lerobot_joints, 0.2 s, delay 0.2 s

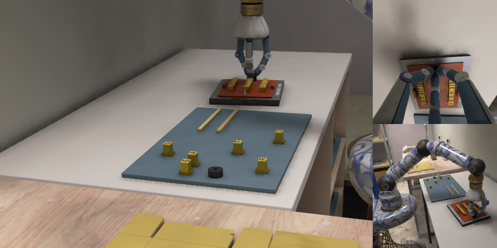R joints 6 50 -52 75 39 73 149, 513 -318 47, 0 0 -100, -89 46 -1, 6, tips 0 -11 147, 10 6 147, -9 6 147. Torso joints 462. Base. Camera 165 1185 395, 32 -90 -31, -94 -33 -3
{"j1.pos": 6.2, "j2.pos": 49.7, "j3.pos": -51.9, "j4.pos": 74.7, "j5.pos": 38.9, "j6.pos": 73.3, "j7.pos": 148.7, "grip.pos": 4, "thumb_x.pos": 0.0, "thumb_y.pos": -11.0, "thumb_z.pos": 146.8, "index_x.pos": 9.8, "index_y.pos": 6.0, "index_z.pos": 146.6, "middle_x.pos": -9.3, "middle_y.pos": 5.7, "middle_z.pos": 146.7, "t1.pos": 462.1, "forward.pos": 0.0, "left.pos": 0.0, "turn_left.pos": 0.0}

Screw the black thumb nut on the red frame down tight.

{"j1.pos": 11.6, "j2.pos": 45.3, "j3.pos": -40.7, "j4.pos": 74.1, "j5.pos": 29.5, "j6.pos": 70.9, "j7.pos": 100.4, "grip.pos": 7, "thumb_x.pos": 0.0, "thumb_y.pos": -12.0, "thumb_z.pos": 147.1, "index_x.pos": 10.7, "index_y.pos": 5.6, "index_z.pos": 146.8, "middle_x.pos": -11.0, "middle_y.pos": 5.8, "middle_z.pos": 146.9, "t1.pos": 462.0, "forward.pos": 0.0, "left.pos": 0.1, "turn_left.pos": 0.0}
